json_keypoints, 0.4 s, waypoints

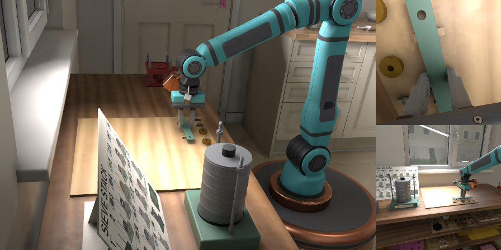R 594 -51 31, 1 0 -100, 98 -19 0, 25. Camera 1098 1099 647, -37 -82 -44, -93 37 7
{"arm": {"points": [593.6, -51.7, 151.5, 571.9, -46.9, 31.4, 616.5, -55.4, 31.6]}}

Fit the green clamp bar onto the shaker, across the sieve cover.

{"arm": {"points": [595.3, -50.5, 173.6, 577.1, -47.0, 53.6, 613.2, -53.4, 53.6]}}
